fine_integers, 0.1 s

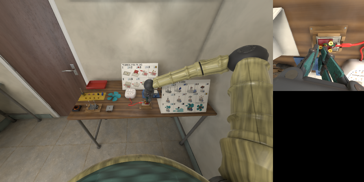R 730 -178 72, 26 -10 -96, 37 93 0, 10. Camera 135 -10 708, 75 -7 -66, -9 -100 0
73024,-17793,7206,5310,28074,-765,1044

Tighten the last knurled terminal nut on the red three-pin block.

72591,-18298,7279,11856,26073,-1826,0
